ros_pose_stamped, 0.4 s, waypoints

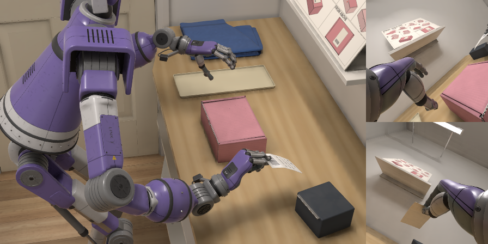R 502 -304 911, 95 22 -23, 23 5 97, 0, tips 15 40 124, 17 51 125, 6 45 66, -10 42 59. L 475 151 917, 57 -30 -77, -68 36 -64, 78, tips 15 0 124, 21 -93 125, 4 -93 125, -13 -94 122. Base. Camera 56 -1505 2023, 14 78 -61, 99 -17 0
right_pose: {position: {x: 0.5023, y: -0.3039, z: 0.9112}, orientation: {x: 0.488, y: 0.615, z: 0.484, w: 0.385}}
right_gripper: {position: 0.0000}
right_thumb: {thumb_x: 0.0152, thumb_y: 0.0396, thumb_z: 0.1242}
right_index: {index_x: 0.0167, index_y: 0.0509, index_z: 0.1253}
right_middle: {middle_x: 0.0063, middle_y: 0.0446, middle_z: 0.0661}
right_ring: {ring_x: -0.0103, ring_y: 0.0423, ring_z: 0.0591}
left_pose: {position: {x: 0.4754, y: 0.1508, z: 0.9166}, orientation: {x: -0.487, y: 0.804, z: -0.292, w: 0.176}}
left_gripper: {position: 0.0781}
left_thumb: {thumb_x: 0.0147, thumb_y: 0.0000, thumb_z: 0.1240}
left_index: {index_x: 0.0211, index_y: -0.0931, index_z: 0.1255}
left_middle: {middle_x: 0.0040, middle_y: -0.0930, middle_z: 0.1250}
left_ring: {ring_x: -0.0126, ring_y: -0.0940, ring_z: 0.1215}
base: {forward: 0.0000, left: 0.0000, turn_left: 0.000}

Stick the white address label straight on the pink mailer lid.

right_pose: {position: {x: 0.5022, y: -0.2314, z: 0.9108}, orientation: {x: 0.501, y: 0.606, z: 0.477, w: 0.393}}
right_thumb: {thumb_x: 0.0166, thumb_y: 0.0450, thumb_z: 0.1225}
right_index: {index_x: 0.0175, index_y: 0.0452, index_z: 0.1236}
right_middle: {middle_x: 0.0063, middle_y: 0.0441, middle_z: 0.0664}
right_ring: {ring_x: -0.0102, ring_y: 0.0418, ring_z: 0.0595}
left_pose: {position: {x: 0.4841, y: 0.1390, z: 0.9110}, orientation: {x: -0.400, y: 0.862, z: -0.276, w: 0.143}}
left_gripper: {position: 0.0456}
left_thumb: {thumb_x: 0.0148, thumb_y: -0.0184, thumb_z: 0.1241}
left_index: {index_x: 0.0210, index_y: -0.0767, index_z: 0.1255}
left_middle: {middle_x: 0.0040, middle_y: -0.0765, middle_z: 0.1250}
left_ring: {ring_x: -0.0126, ring_y: -0.0773, ring_z: 0.1216}
base: {forward: -0.0001, left: 0.0000, turn_left: 0.000}
